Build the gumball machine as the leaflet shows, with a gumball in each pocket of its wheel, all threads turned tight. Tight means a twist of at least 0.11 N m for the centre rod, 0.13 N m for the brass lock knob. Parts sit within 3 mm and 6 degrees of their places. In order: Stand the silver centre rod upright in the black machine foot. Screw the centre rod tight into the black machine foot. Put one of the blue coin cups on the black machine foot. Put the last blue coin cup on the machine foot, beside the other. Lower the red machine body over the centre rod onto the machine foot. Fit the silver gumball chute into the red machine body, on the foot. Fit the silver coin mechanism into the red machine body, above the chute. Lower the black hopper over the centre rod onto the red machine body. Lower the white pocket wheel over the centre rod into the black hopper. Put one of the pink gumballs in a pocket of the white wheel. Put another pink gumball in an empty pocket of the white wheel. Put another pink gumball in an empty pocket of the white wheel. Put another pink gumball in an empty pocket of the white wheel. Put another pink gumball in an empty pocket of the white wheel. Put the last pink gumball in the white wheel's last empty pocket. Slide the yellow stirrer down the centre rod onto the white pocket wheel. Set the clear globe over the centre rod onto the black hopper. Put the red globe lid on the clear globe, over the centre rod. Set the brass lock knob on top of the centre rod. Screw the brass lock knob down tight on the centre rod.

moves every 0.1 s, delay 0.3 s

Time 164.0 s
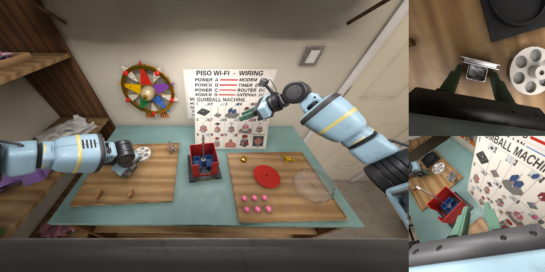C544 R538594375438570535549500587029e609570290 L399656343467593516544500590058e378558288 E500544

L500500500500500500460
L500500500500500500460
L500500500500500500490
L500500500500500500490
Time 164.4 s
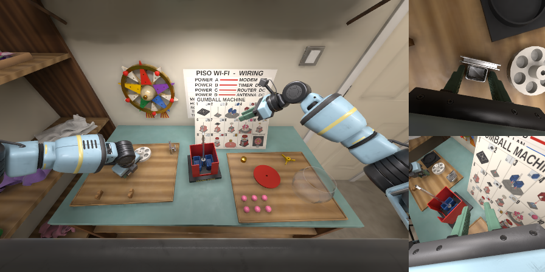C544 R538594375438570535549500587029e609570290 L399656343467593516544500590040e378558288 E500544

L500500499500500500490
hold
L500500500
hold
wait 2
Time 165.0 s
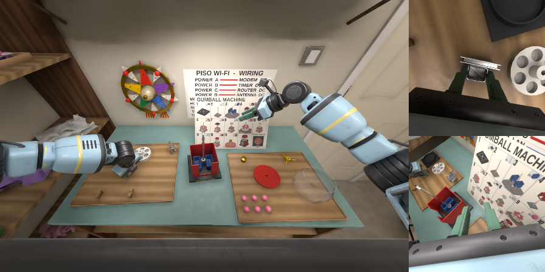C544 R538594375438570535549500587029e609570290 L400656343467593516544500590039e378558288 E500544

L500492500
L502484500
L512476499500503500500
L525472497499507500500
L536470496499510500500e505483506
L543470495499512499500e509483509
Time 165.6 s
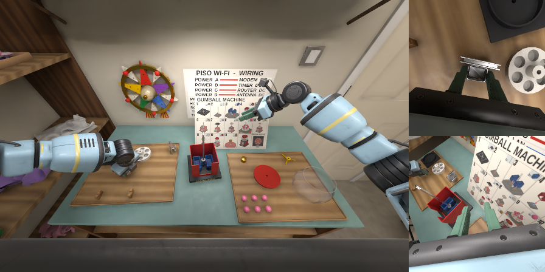C544 R538594375438570535549500587029e609570290 L400651343467593516544500590039e377555287 E500544

L546470495499513499500e511485510
L545471494499513499500e513486511
L545471495499513499500e516485512
L546471495499513499500e518485513
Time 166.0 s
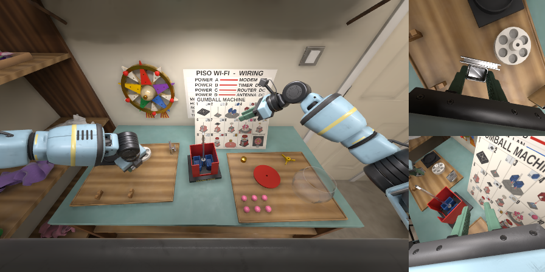C544 R538594375438570535549500587029e609570290 L419636341471593521560501580039e380548290 E500544

L547472494499513499500e521486514
L547475494499513499500e523488514
L549480495500513499500e527490515
L551488494500514500500e531494516
